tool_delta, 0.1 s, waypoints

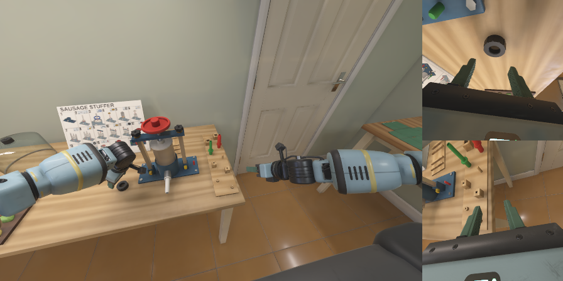R 188 493 396, -42 69 60, 91 26 33, 44. L -419 537 372, -49 86 11, -21 0 -98, 64. Base. Head -12 40. Camera 1365, 0 64 77, 100 0 0

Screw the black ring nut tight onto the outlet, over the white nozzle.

R500499501500500501500 L521498536 B500500500 E496497
